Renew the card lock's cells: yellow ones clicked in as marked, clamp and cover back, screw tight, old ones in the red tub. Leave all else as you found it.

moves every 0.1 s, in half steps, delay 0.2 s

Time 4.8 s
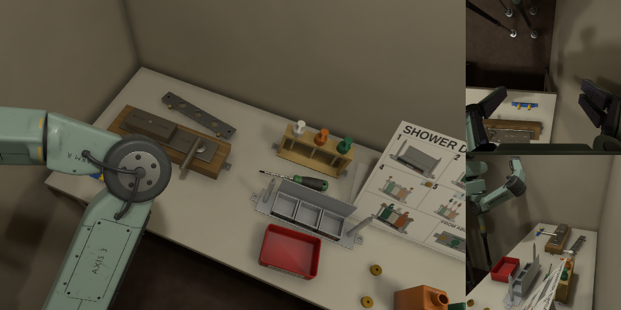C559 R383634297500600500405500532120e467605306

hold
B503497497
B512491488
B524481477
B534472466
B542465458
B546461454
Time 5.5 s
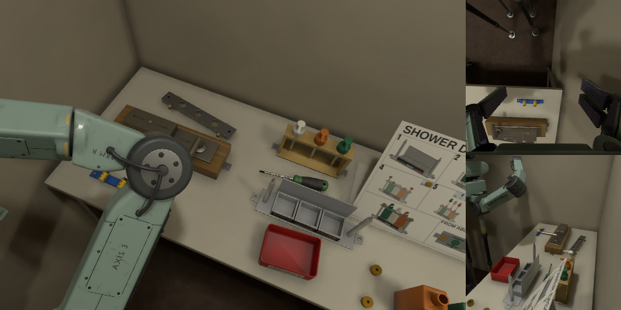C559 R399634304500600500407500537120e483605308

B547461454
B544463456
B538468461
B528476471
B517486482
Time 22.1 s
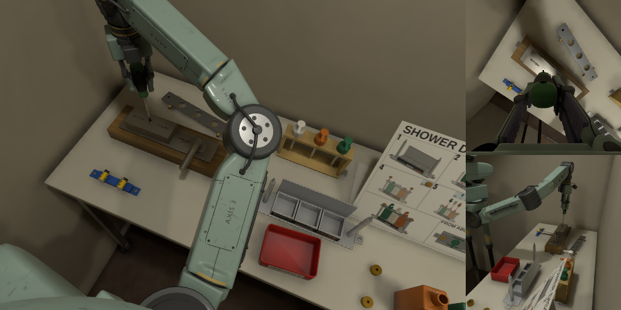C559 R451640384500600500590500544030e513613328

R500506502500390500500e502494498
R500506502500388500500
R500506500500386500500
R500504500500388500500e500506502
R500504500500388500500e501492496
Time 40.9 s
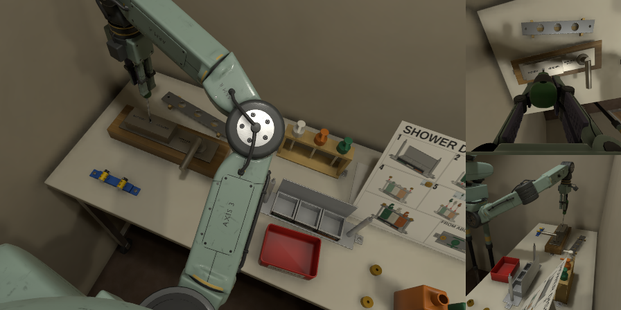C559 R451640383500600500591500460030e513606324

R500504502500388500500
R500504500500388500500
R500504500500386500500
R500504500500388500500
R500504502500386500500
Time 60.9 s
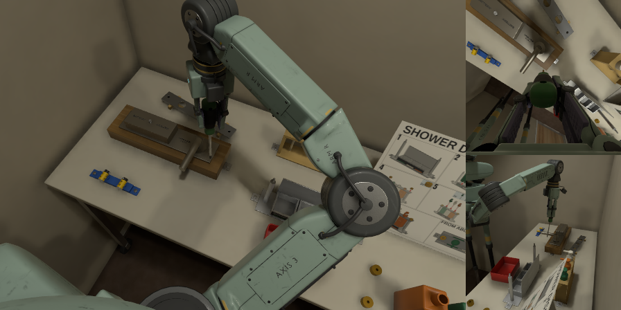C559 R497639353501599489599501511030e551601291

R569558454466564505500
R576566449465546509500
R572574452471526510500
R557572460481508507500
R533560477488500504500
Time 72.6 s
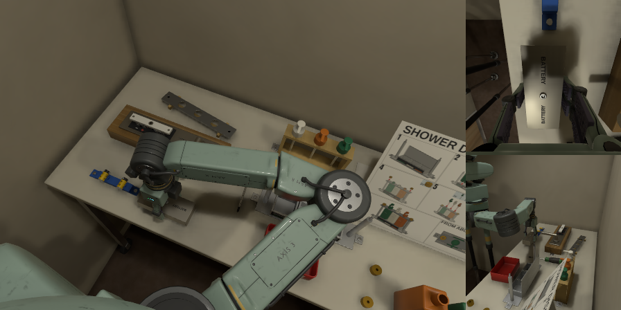C559 R467694325500600500539500592057e555629304

hold
R500502500500500500513
hold
hold
hold
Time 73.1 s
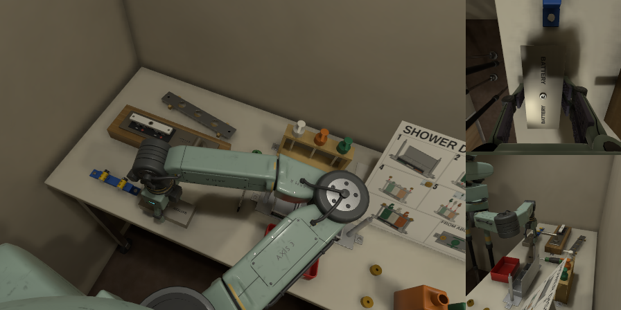C559 R467696325500600500539500592062e555630304

R500494500
R500470500
R500440502
R499408508
R494390519
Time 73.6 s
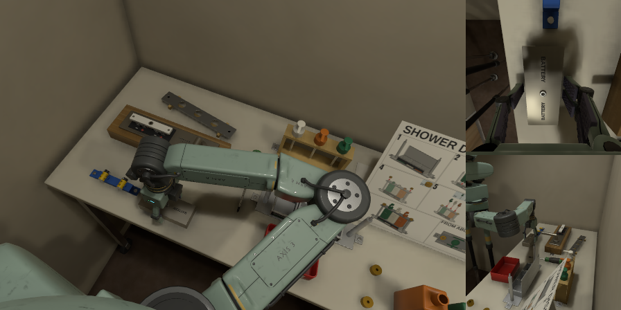C559 R467690325500600500539500592070e555627303

R487398542
R479414569
R471446597
R467474613
R466490622
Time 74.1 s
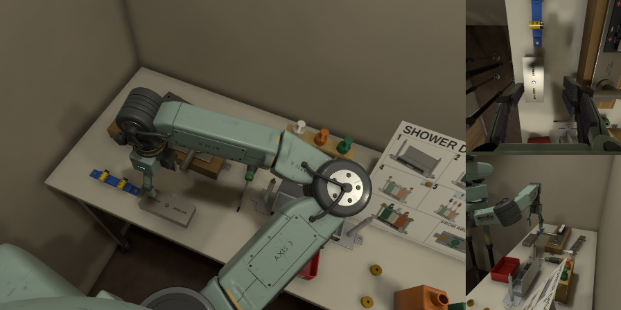C559 R463667339500600500539500592070e547617307

R466492624
R464492626
R464492622
R468498609
R474506592
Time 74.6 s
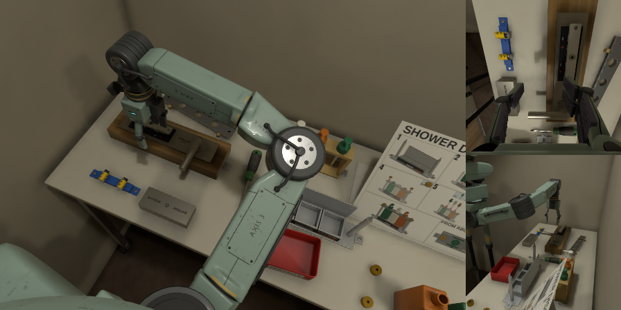C559 R454664370500600498539502592070e529617322

R485518554
R494526527
R499526510
R499518504
R498510502
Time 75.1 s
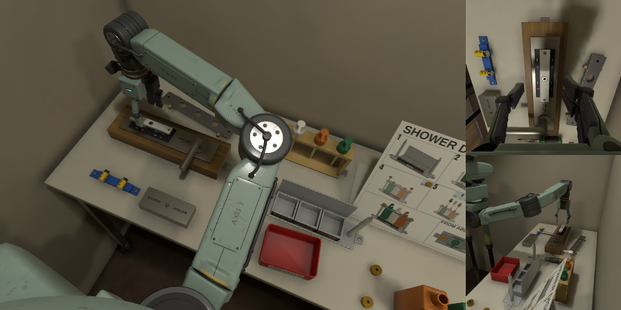C559 R451668383500600499539501592070e520620328

R500506500
R500504500
hold
hold
hold
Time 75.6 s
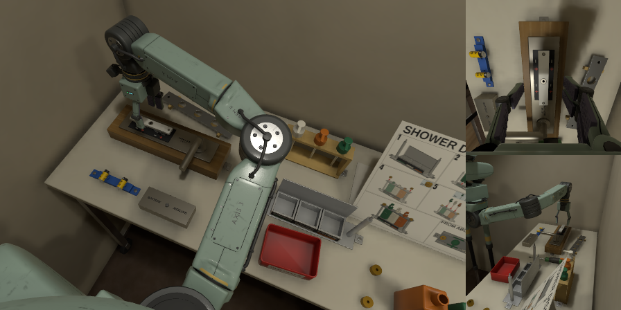C559 R450670383500600500539500592070e521621328

R500520500500500500466
R502538500
R502546500
R502538500
R500522500
R500508500
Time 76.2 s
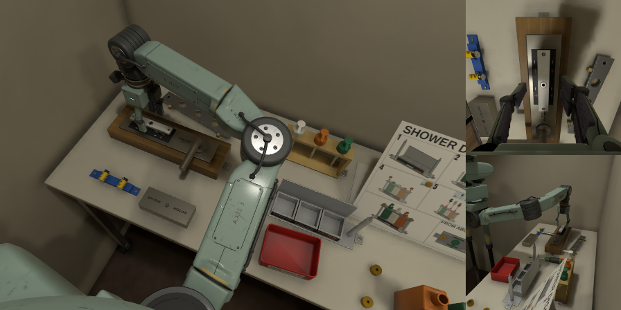C559 R451677383500600500539500592053e522624328

hold
hold
R500498500500500500464
hold
R500500500
hold
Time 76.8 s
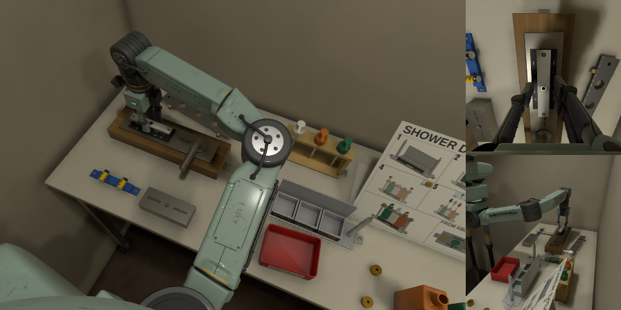C559 R451678383500600500539500592035e522625328

hold
hold
hold
hold
hold
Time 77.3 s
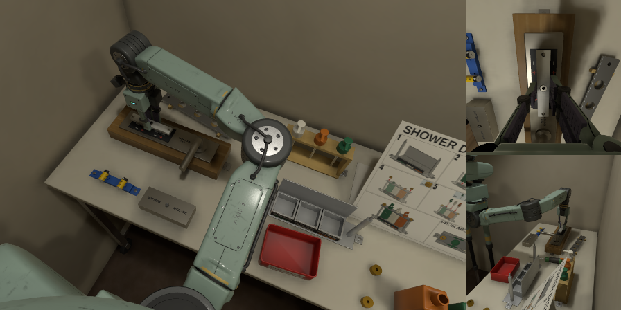C559 R451678383500600500539500592022e522625328

hold
R497478490
R491460477
R474476441
R464512414e515504494
R463552408
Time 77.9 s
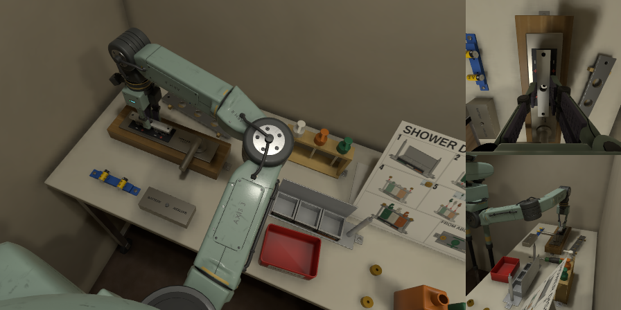C559 R449674380500600500539500592021e523622327

R466572416
R473580435
R482578456
R491564477
R497542490
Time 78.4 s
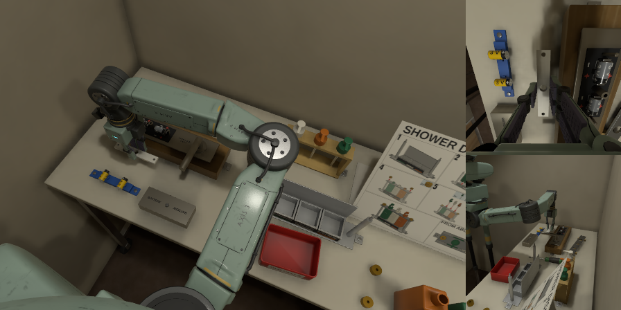C559 R441689360500600500539500592021e525628328

R500520498
hold
hold
R500502502500498500510
R500502502500498500508
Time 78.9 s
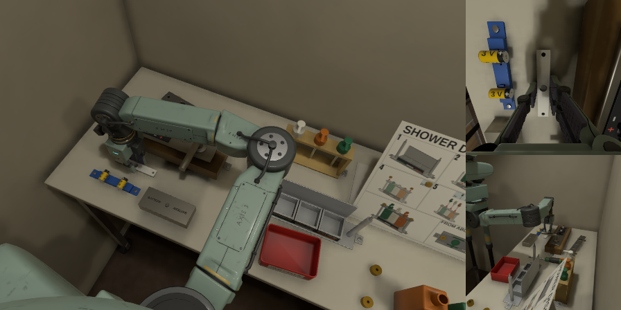C559 R440696358500600500539500592021e525631328

R500500500
hold
R500496500
R502472502
R507444507502500502500
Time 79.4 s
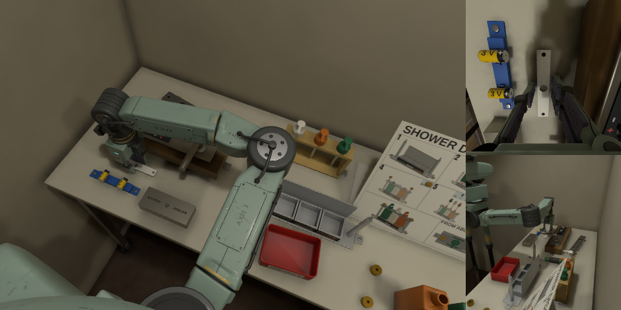C559 R440696358500600500538500593030e525631328

R521420523503500508500
R540408543506500515500
R556414559509500523500
R566426570512500531500
R566448570512500531500
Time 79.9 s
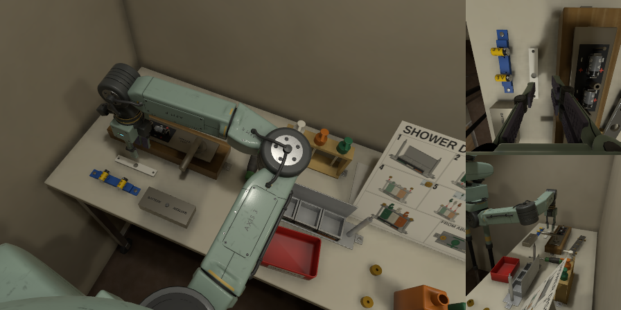C559 R448677366490599504538500593030e534625322

R559470563509500525500
R538498543506500515500
R519516524503500508500
R509520509
R504514503
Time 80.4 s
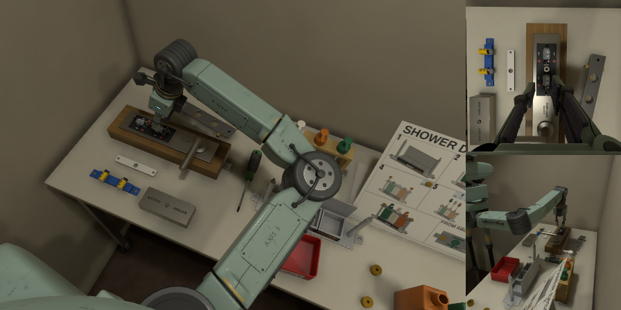C559 R460671379472595511538500593030e545632315

R500508500
R500506500
R500504500
hold
hold
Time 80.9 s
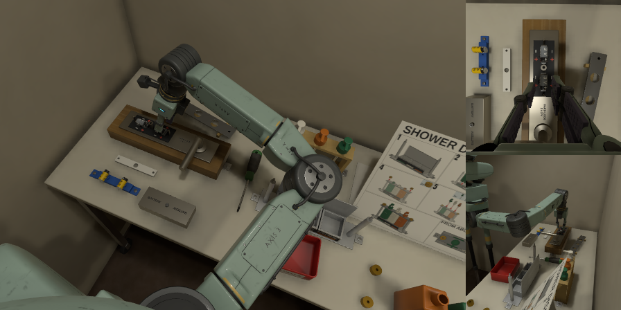C559 R461673379472595511538500593030e545633315

R498518500
R498534500
R500540500
R502530500
R500516500
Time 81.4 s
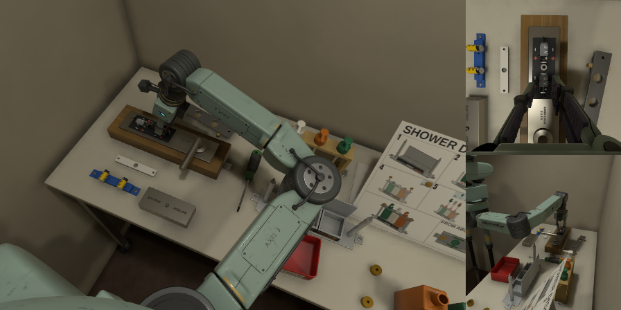C559 R460679379472595511538500593030e546636315

hold
R500500500
hold
R500500500500500500470
hold
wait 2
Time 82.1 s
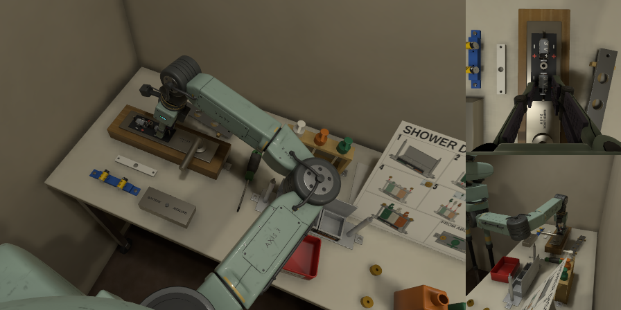C559 R460681379472595511538500593028e546637315

hold
hold
hold
hold
hold
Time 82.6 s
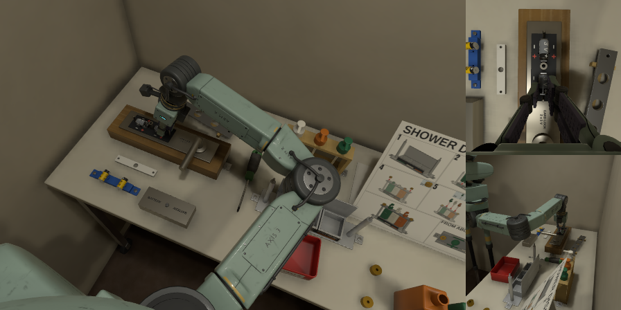C559 R460681379472595511538500593016e546637315

hold
R502472500
R505444495e503480494
R529428472e519476477
R555438446500500500500
R577454425500498500500
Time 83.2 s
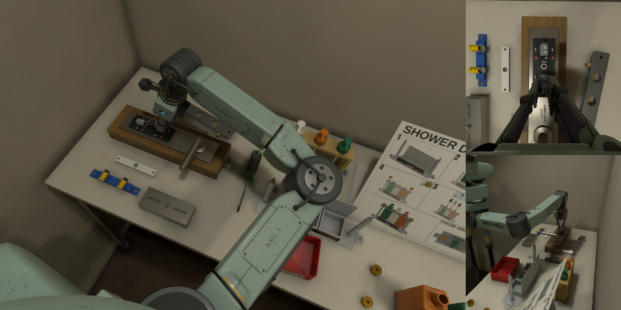C559 R462672377472595512538500593015e547634313

R587470414
R594482407498496500500
R592492407
R592502407498496500500
R594510405498494500500
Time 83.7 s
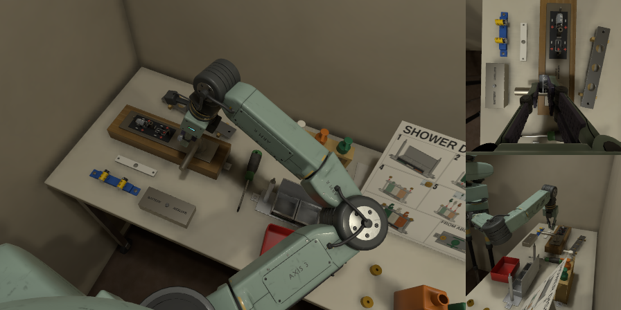C559 R484664356471595512536499593015e565634290

R592516407
R593518409496496499500
R592518407498496498500
R594518405498494498500
R594518405e501522359
